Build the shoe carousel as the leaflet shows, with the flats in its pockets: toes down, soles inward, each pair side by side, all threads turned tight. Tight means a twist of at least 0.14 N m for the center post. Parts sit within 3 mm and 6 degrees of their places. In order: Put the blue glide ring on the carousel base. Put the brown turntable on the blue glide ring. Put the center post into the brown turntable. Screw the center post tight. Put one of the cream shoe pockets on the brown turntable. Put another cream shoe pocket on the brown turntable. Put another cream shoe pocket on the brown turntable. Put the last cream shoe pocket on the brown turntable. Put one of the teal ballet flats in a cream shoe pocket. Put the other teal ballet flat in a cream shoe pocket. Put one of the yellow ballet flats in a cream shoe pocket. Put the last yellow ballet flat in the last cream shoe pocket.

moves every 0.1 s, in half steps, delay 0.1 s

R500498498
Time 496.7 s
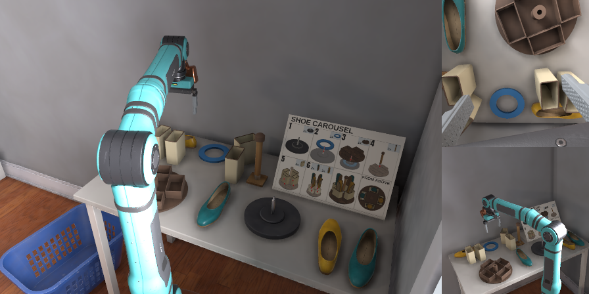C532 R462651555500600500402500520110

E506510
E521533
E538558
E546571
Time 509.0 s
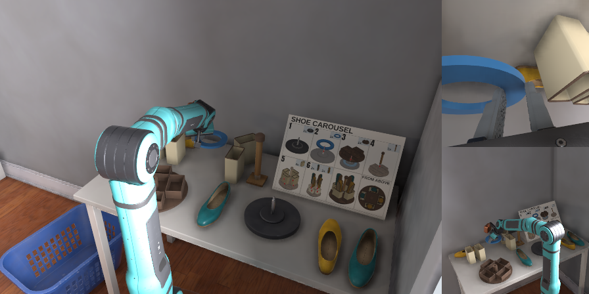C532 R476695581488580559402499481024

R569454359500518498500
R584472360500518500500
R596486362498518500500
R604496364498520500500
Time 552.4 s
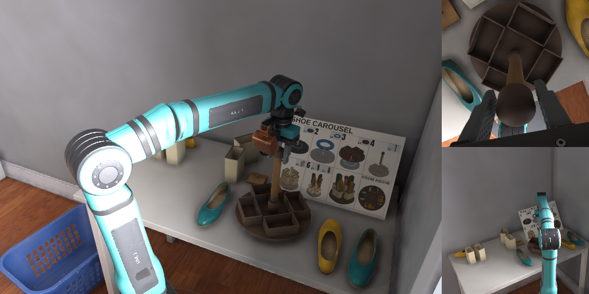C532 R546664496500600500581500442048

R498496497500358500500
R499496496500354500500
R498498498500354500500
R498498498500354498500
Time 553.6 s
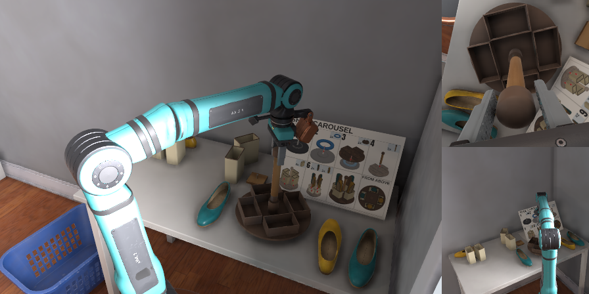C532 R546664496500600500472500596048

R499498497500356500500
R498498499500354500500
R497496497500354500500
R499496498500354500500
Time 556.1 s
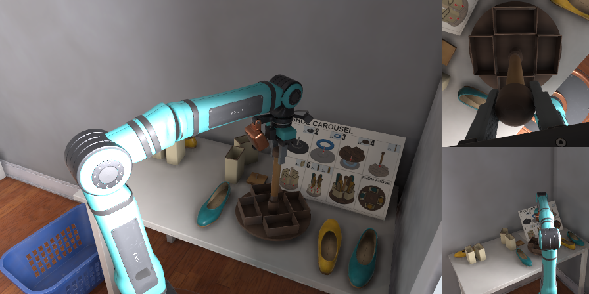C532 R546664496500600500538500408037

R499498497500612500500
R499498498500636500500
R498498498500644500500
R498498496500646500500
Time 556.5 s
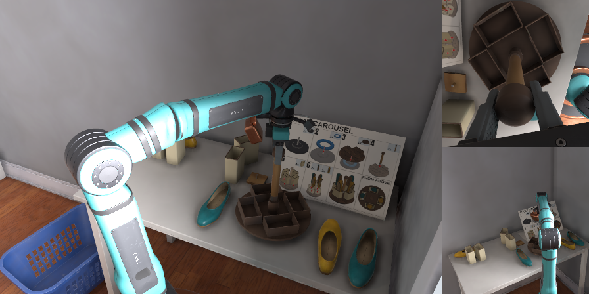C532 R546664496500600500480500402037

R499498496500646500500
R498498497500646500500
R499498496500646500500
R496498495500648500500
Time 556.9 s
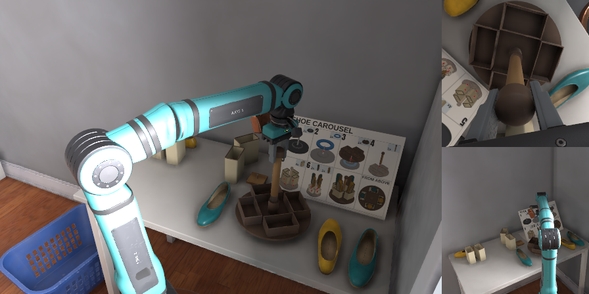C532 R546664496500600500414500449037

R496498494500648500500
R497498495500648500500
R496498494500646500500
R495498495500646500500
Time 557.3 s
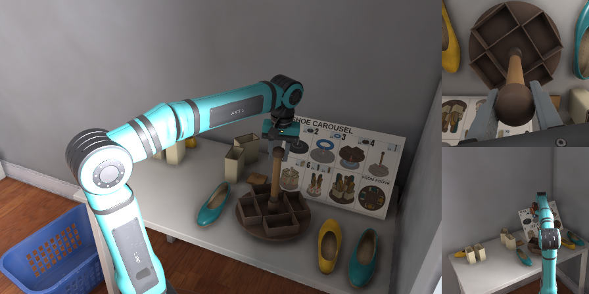C532 R547665496500600500405500530037

R495498493500646500500
R494498495500646500500
R494498495500646500500
R493498496500646500500
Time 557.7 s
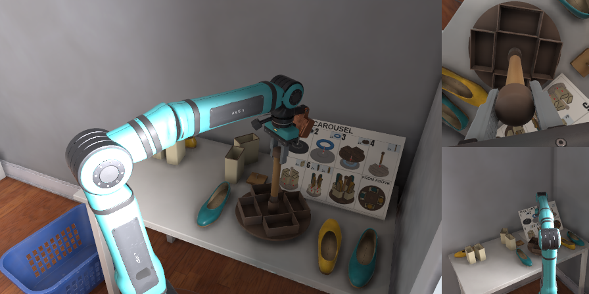C532 R547665496500600500457500590037

R493498495500648500500
R492498497500648500500
R494498497500648500500
R493498498500646500500
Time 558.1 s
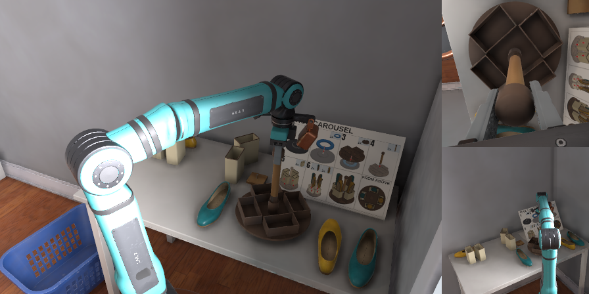C532 R547665496500600500539500592037

R495498498500646500500
R493498498500646500500
R494498498500646500500
R494498499500646500500
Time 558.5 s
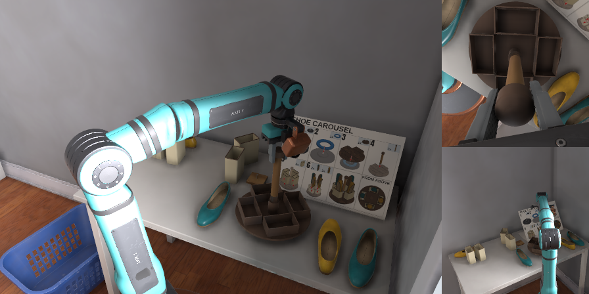C532 R546665496500600500594500533037

R496498499500646500500
R496498500500646500500
R496498499500622500500
R497498499500578500500
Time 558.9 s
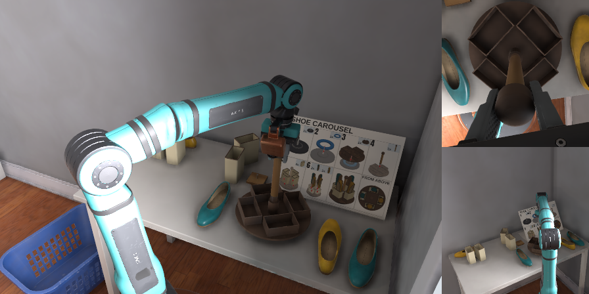C532 R546665496500600500588500453037

R497498499
hold
hold
hold
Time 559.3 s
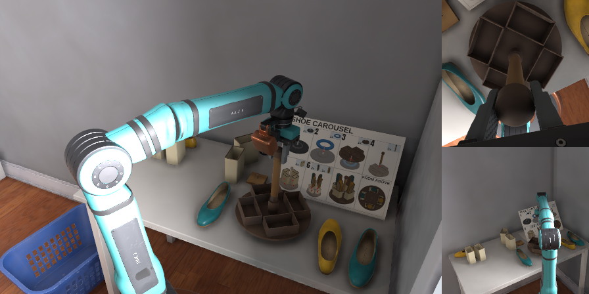C532 R546665496500600500575500433037

R497498500500458500511
R497498500500416500500
R499498498500382500500
R498498497500372500500
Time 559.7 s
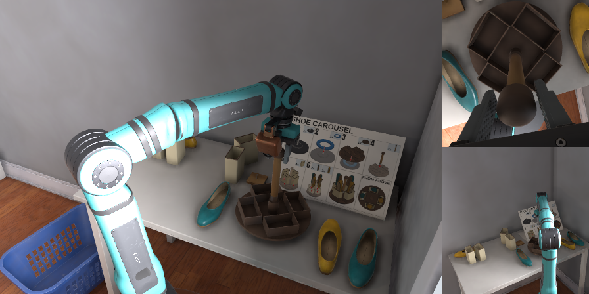C532 R546665496500600500589500455048

R499498496500370500500
R498498498500370500500
R498498498500370498500
R498498500500368498500
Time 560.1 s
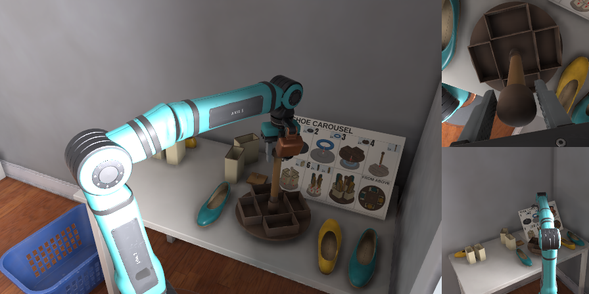C532 R546665496500600500596500528048

R497496497501368498500
R498496499500368500500
R499498499500370500500
R499498498500370500500
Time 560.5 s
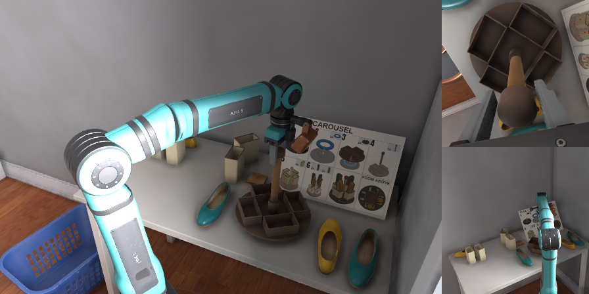C532 R546665496500600500551500586048

R499498498500370500500
R497498497500370500500
R498498498500370500500
R498498498500368500500
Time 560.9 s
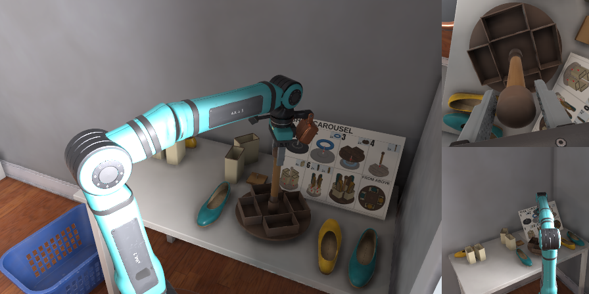C532 R546665496500600500479500598048

R499498497500368500500
R498498499500376500500
R498498499500412500500
R499496498502452499500
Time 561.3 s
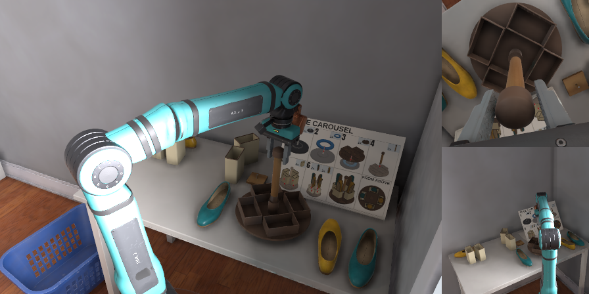C532 R546665496500600500419501559048

hold
hold
hold
hold
R497498499500500500476
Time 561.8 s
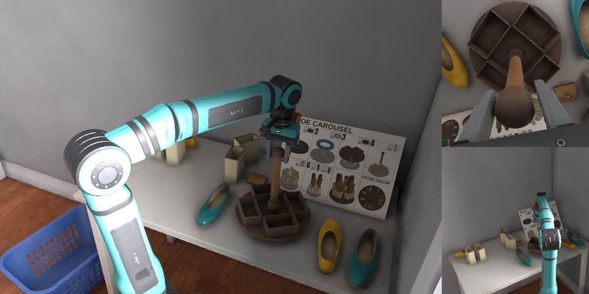C532 R546665496501600500412501548048

hold
hold
hold
R497498499500522500500
R497498499501562502500
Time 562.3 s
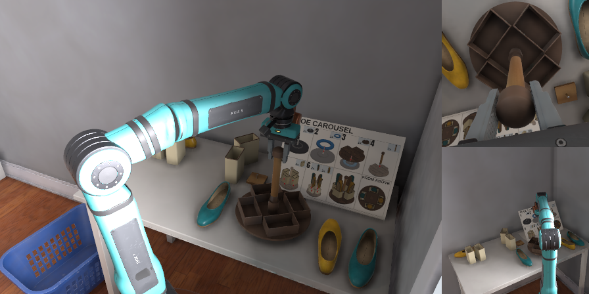C532 R546665496501600500412501548037

R497498499501600502500
R496498498501622502500
R496498499501630501500
R497498498502630501500
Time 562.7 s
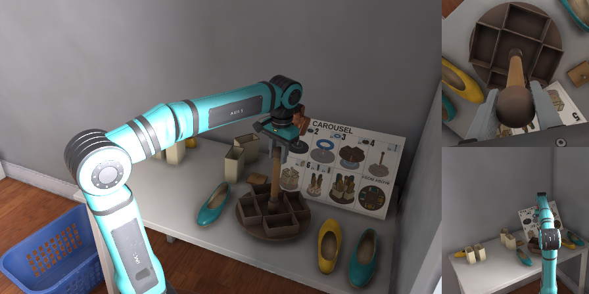C532 R546665496501600500441500581037

R498498499502630501500
R499498498502630500500
R498498498502632500500
R498498498502632500500
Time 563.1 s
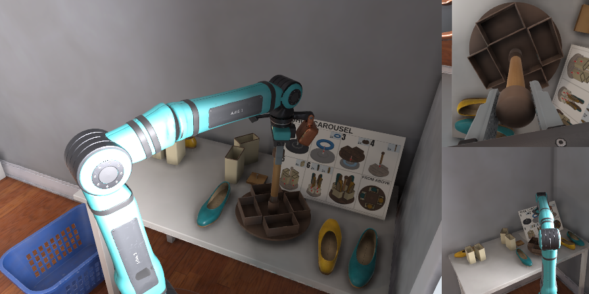C532 R546665496500600500512500599037

R497498497502632499500
R498498496502630499500
R497498497502632499500
R498498496501632498500
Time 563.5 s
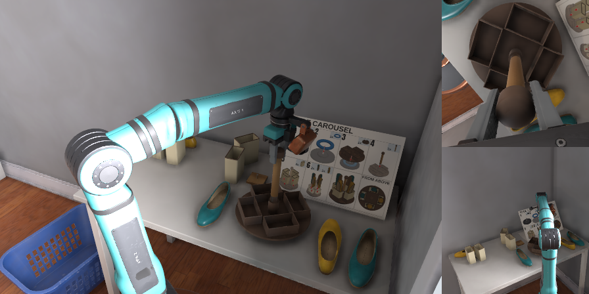C532 R546665496500600500576500565037

R497498498500476500500
hold
R496498499
hold
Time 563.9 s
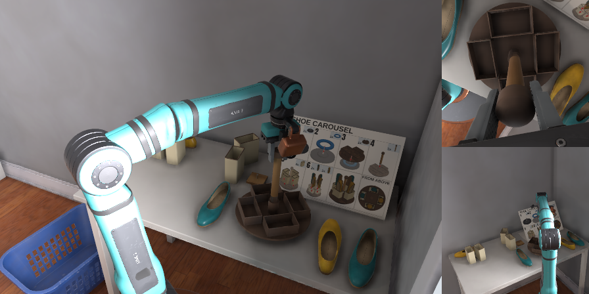C532 R546665496501600500593499537037

hold
R497498498499514502500
R497498498499532502500
R497498498499534502500
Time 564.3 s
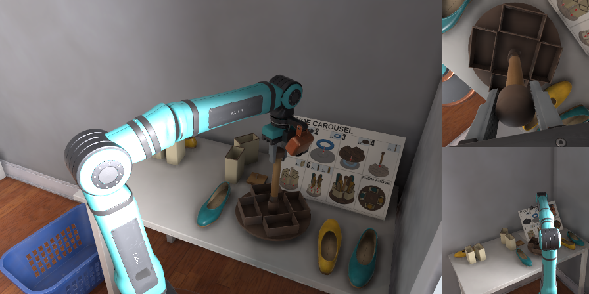C532 R546665496501600500582499557037

hold
hold
hold
hold
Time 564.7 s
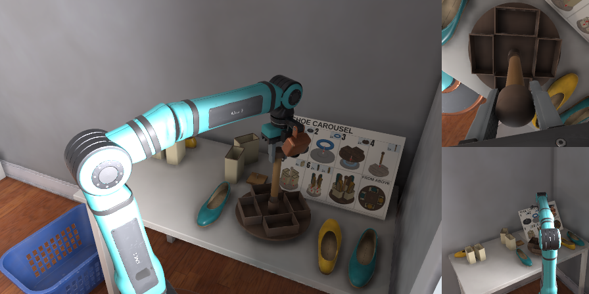C532 R546665496501600500590499544037

R496498498499514502500
R496498498499524502500
R496498498499524502500
hold
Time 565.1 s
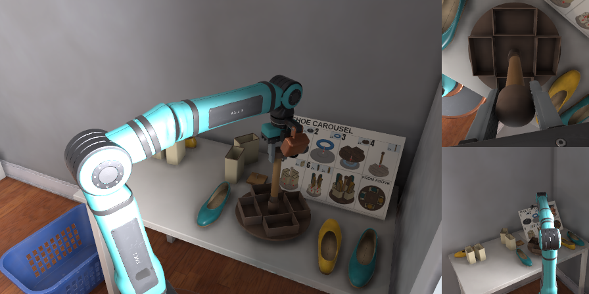C532 R546665496501600500593499537037

hold
hold
R496498499499502502500
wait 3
R496498499499500502523
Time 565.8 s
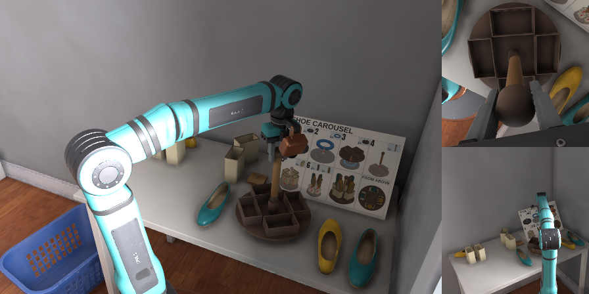C532 R546665496501600500594499533037

hold
hold
hold
hold
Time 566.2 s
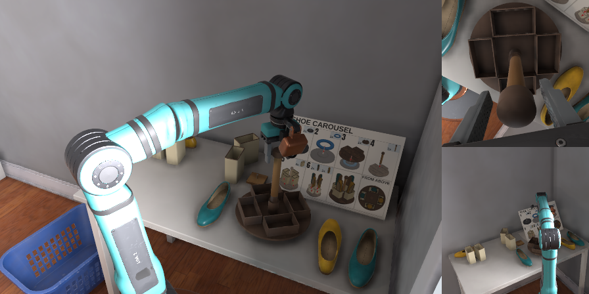C532 R546665496500600500594500533060

hold
R499474497500500500518
R498446499
R497414501503494499500
R492398510505482498500
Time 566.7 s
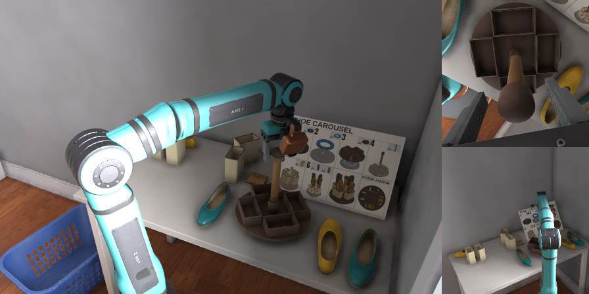C532 R546662496500600500594500533078

R480396539511458493500
R464406572517434489500
R448438601521412483500
R438474615524400479500
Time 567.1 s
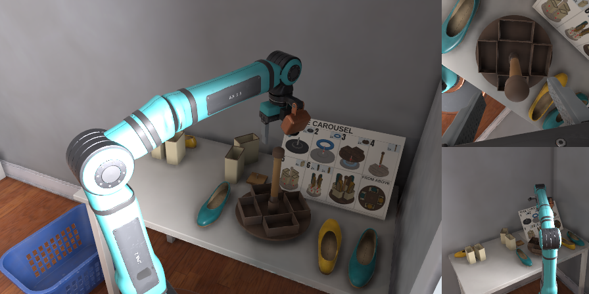C532 R544646502502600505586496550078

R437516613523394473500
R442548604524394468500
R447570592523394464500
R452580582522396458500
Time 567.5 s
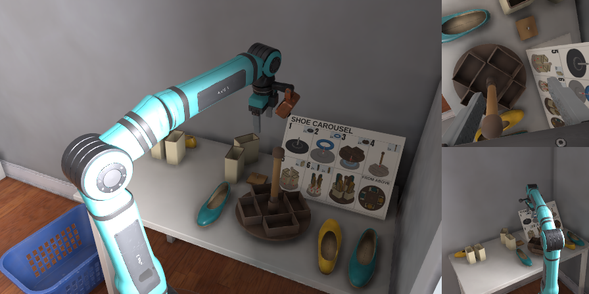C532 R534645520509598520543478587078

R454586575519396454500
R456588573517398449500
R456592573516400444500
R456592577514404440500
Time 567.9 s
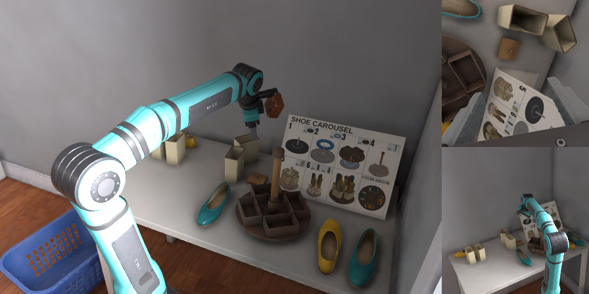C532 R527659533515592537481466592078

R452594584512406436500
R450596591510410433500
R452598588507418436500
R458598577507432444500
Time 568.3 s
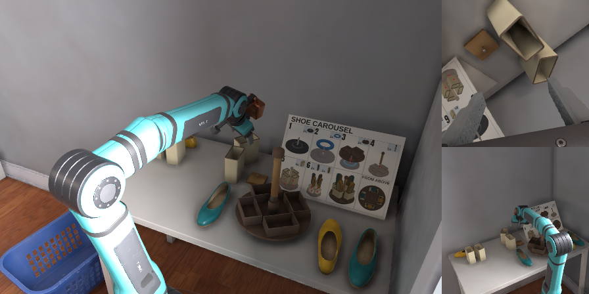C532 R520674547521582553427478564078

R471586551505454458500
R485570526503474476500
R494542507
hold
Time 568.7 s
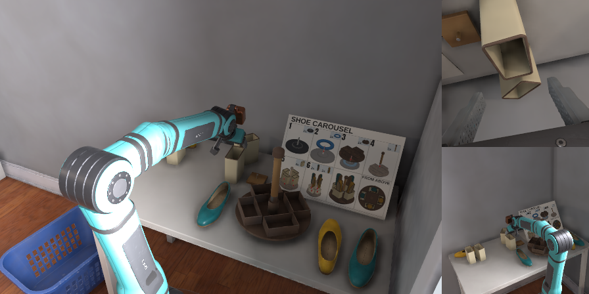C532 R514689557524575562407499538078

R499506498502498499500
hold
hold
hold
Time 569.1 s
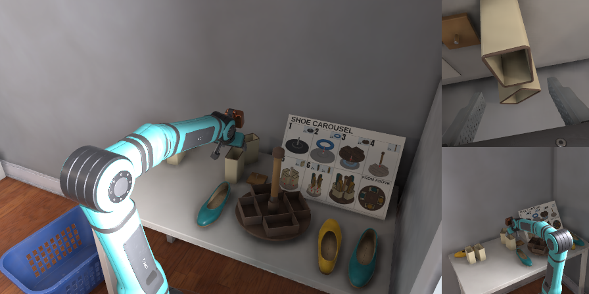C532 R514691558524574563407500536078

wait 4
R501498497
hold
hold
hold
R502516506
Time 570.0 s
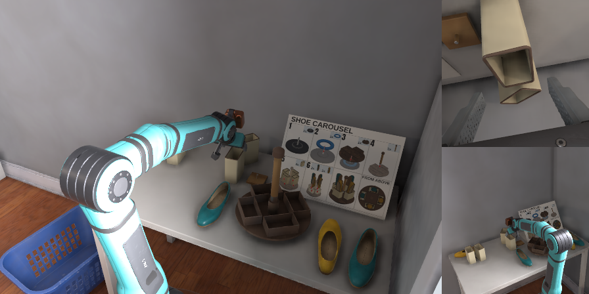C532 R514691558524574563407500536078

R505536513
R508560521
R509570524
R506564521
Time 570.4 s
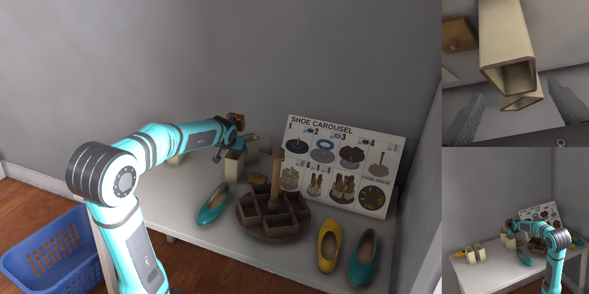C532 R515698560524574563407500536078

R504552516
R504530509500500500500
hold
R500502500
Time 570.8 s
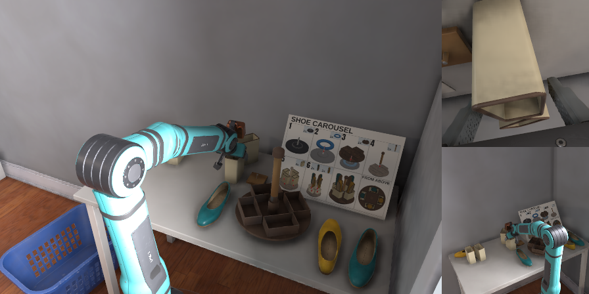C532 R516706563524574563407500536078

hold
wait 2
R499498498500500500464
hold
hold
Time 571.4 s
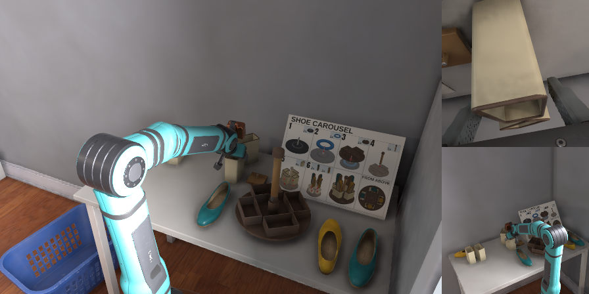C532 R516706563524574563407500536069

hold
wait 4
R499476498
R499452498500498500500
R503414492500494500500
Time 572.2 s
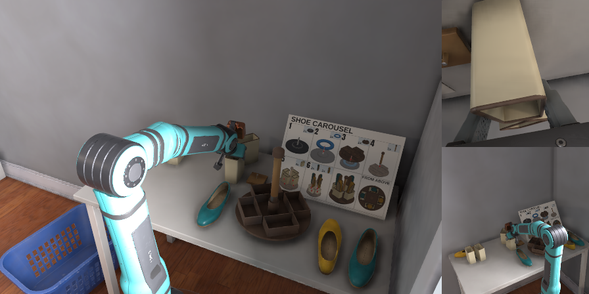C532 R516706563524574562407500536053

R507388485500490500500
R518368468500486500500
R528362454502484499500
R543368439502482499500
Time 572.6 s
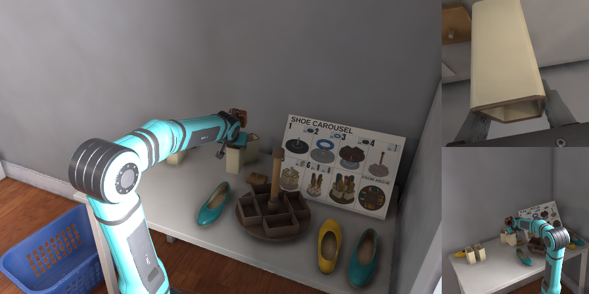C532 R518690561521575563405500531053

R553376427502480499500
R567388419500478500500
R578400413500478500500
R590412412500478500500
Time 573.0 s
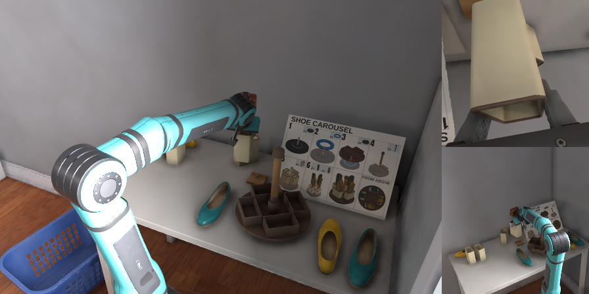C532 R526670550514574566402500521053

R601424413500478500500
R609436416500476498500
R615450415500476498500
R618474411500476498500
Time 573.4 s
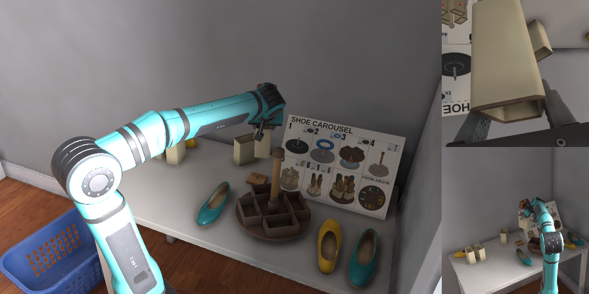C532 R541656536505574567400500507053

R615498406500478500500
R600534402500480500500
R579566398498482500500
R552596403498482500500
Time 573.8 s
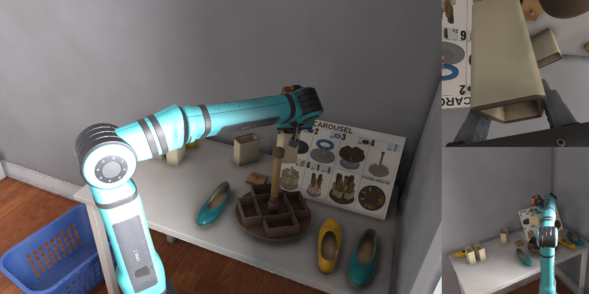C532 R560655521496574568400500494053

R530614410498484500500
R514620429
R503616450498494500500
R498596471
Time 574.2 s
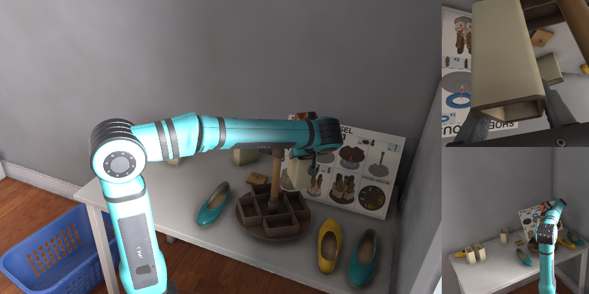C532 R567671507490574567401501485053

R498570486498498500500
R497540493
hold
hold
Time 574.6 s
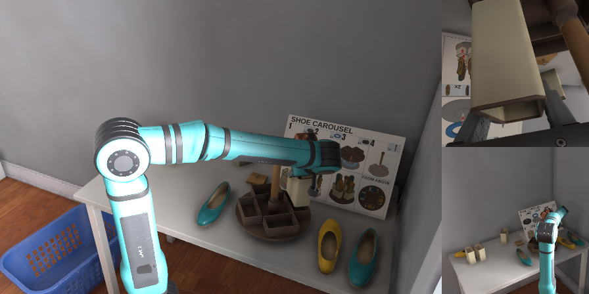C532 R567685503489574566401500483053

R498498498
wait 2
R498498498
R498504500
R498508500
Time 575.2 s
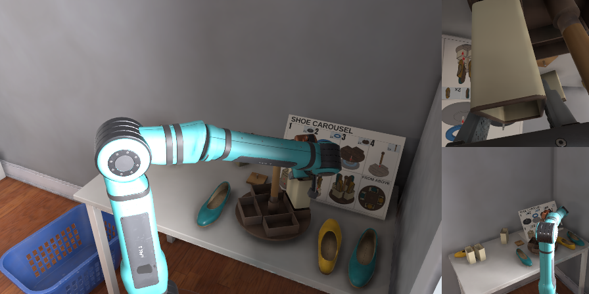C532 R567686503489574566401500483053

R496512499
R496512497
R496512497
R498510498
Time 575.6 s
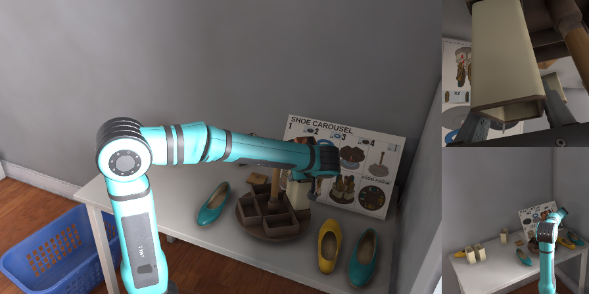C532 R567688503489574566401500483053

R498510498
R498510498
R498512498
R498512500
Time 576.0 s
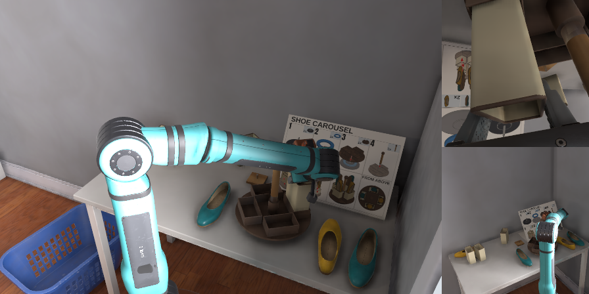C532 R567691503489574566401500483053

R498512500
R498512500
R498512498
R498512498
